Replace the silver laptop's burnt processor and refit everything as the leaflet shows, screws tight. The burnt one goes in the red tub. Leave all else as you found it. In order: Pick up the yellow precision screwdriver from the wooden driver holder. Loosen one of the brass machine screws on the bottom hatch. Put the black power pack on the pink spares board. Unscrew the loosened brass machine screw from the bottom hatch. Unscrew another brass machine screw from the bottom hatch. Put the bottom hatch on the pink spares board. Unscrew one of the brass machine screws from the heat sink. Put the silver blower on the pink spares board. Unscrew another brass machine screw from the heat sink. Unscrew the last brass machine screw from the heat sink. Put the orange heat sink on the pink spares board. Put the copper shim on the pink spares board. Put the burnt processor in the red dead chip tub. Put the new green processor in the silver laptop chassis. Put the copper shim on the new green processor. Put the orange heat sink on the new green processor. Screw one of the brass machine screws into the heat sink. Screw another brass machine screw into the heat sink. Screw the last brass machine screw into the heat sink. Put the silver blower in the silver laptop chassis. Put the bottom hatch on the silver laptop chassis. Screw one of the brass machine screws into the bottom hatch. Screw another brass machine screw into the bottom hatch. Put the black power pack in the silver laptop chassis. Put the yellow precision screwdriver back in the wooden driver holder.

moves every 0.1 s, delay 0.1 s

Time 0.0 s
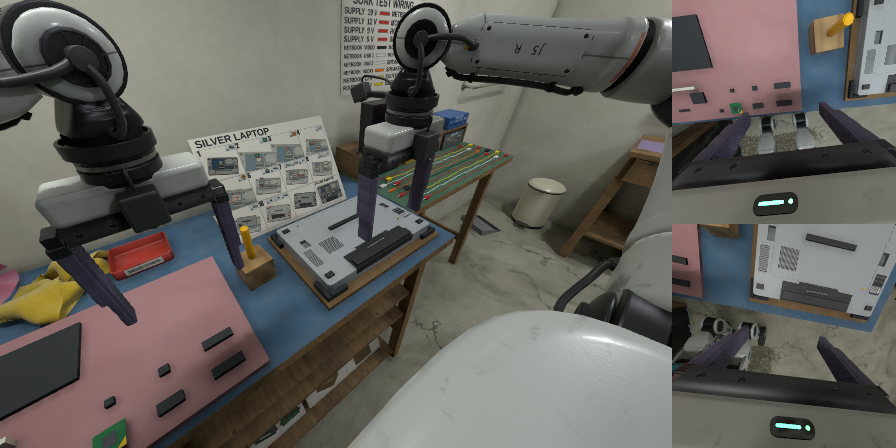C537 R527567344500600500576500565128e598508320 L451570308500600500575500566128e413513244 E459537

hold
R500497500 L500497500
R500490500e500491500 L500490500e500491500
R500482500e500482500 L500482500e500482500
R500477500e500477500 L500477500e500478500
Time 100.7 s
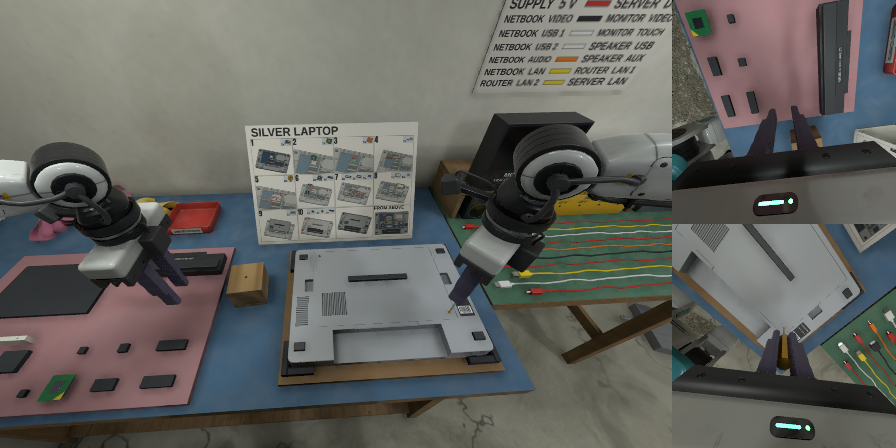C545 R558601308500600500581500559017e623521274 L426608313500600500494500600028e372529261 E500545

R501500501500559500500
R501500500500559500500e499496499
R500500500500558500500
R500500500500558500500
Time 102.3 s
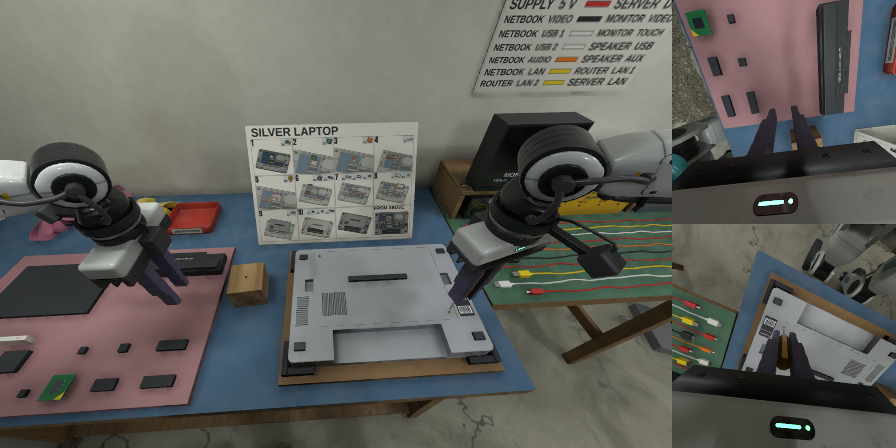C545 R558601308500600500403500478017e622515273 L426608313500600500494500600028e372529261 E500545

R499500500500558500500
R500500500500559500500e497494501
R500500500500559500500
R499500500500558500500
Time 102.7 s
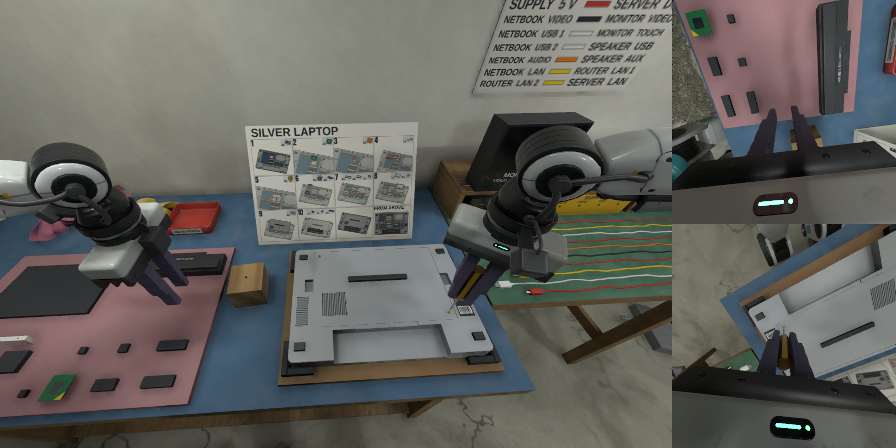C545 R558601308500600500421500562017e621513273 L426608313500600500494500600028e372530261 E500545

R499500500500558500500e496493500
R500501501500559500500
R500502501500555500500
R500504501500534500500
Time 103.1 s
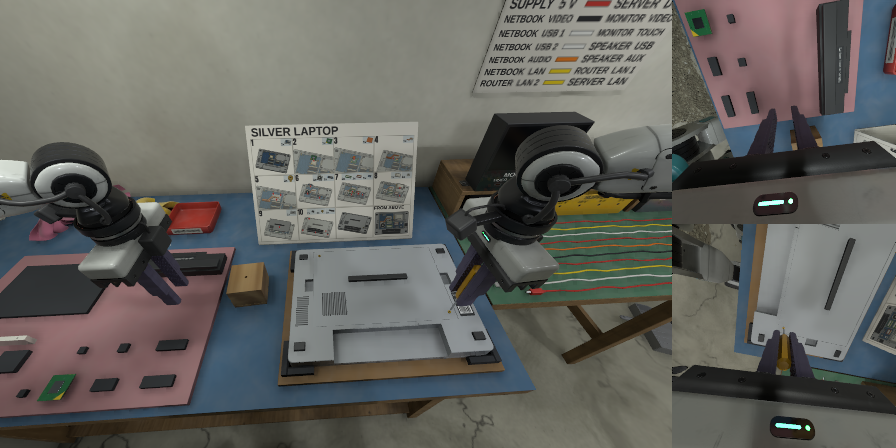C545 R558601308500600500497500600017e620510273 L426608313500600500494500600028e372529261 E500545

R500505500500508500500
R500505499500477500500e499501502
R500506499499453500500e504512502
R500506499499443500500e506517502
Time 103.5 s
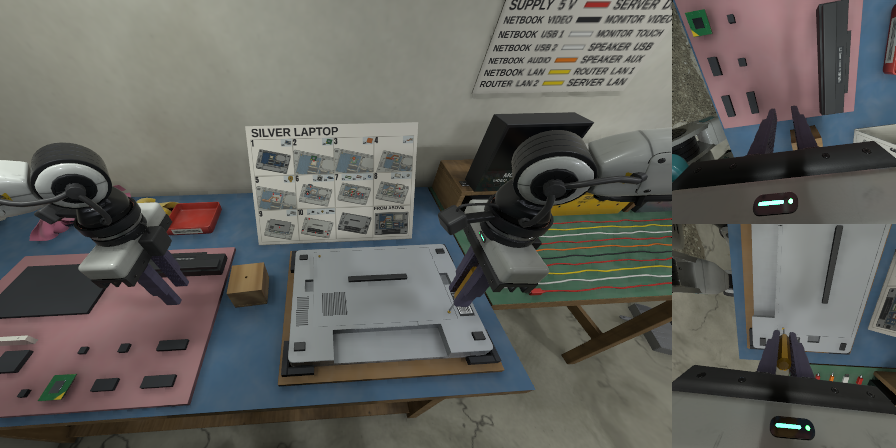C545 R558603309500600500492500600017e619510274 L426608313500600500494500600028e372530262 E500545

R501506499499441500500e506512500
R502506499500440501500e504509499
R502506499500440501500e503509499
R502506500500440500500e502507500
